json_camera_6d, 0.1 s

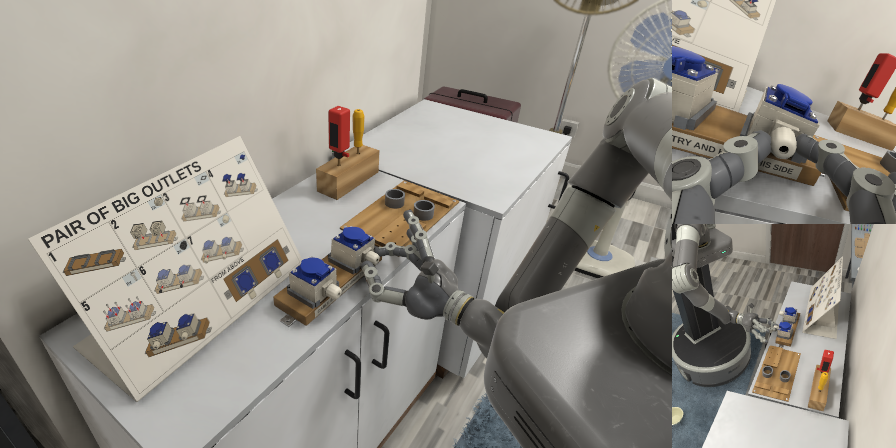R 84 75 965, -73 -41 55, 65 -66 37, 19, tips 0 -23 175, 30 112 167, 0 19 178, -30 112 167. Base. Camera 674, -1 -81 -58
{"arm": {"position": [0.084, 0.075, 0.965], "rotation": [-0.215, -0.627, -0.749, 0.648, -0.665, 0.371], "gripper": 0.019, "thumb": [0.000, -0.023, 0.175], "index": [0.030, 0.112, 0.167], "middle": [0.000, 0.019, 0.178], "ring": [-0.030, 0.112, 0.167]}, "base": [0.000, 0.000, 0.000]}

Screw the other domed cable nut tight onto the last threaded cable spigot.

{"arm": {"position": [0.082, 0.076, 0.967], "rotation": [-0.044, -0.789, -0.612, 0.699, -0.462, 0.546], "gripper": 0.003, "thumb": [0.000, -0.011, 0.171], "index": [0.030, 0.103, 0.172], "middle": [0.000, -0.005, 0.168], "ring": [-0.030, 0.104, 0.172]}, "base": [0.000, 0.000, 0.001]}
